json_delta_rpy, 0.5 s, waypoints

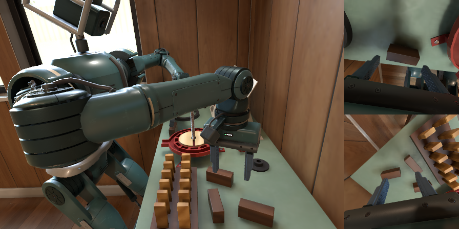R 497 -202 169, 0 1 -100, -97 26 0, 62. L 231 284 74, -27 -3 -96, 7 -100 1, 98. Base. Camera 487 -607 480, -26 89 -38, 97 24 -10

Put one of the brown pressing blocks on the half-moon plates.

{"right": {"position": {"x": 0.0, "y": 0.0, "z": -0.1}}, "left": {"position": {"x": -0.6, "y": -2.6, "z": -25.3}, "rotation": {"roll": 0.1, "pitch": 0.0, "yaw": 0.3}}, "base": {"forward": -0.2, "left": 0.1, "turn_left": 0.0}}
